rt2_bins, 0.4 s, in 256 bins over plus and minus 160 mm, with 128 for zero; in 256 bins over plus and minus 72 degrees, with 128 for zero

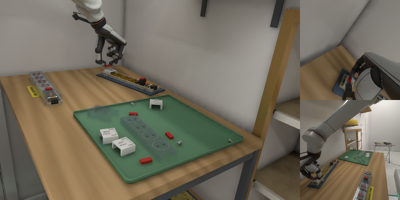R 661 294 47, -9 -9 -99, 96 27 -11, 10, tips 25 44 155, 25 87 157, 9 64 89, -14 61 80, -31 60 72. Camera 207 -762 365, 51 77 -38, 85 -53 8

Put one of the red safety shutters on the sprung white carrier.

0 130 129 127 128 129 128 255 128 128 128 128 128 128 128 128 128 128 128 128 128 128 128
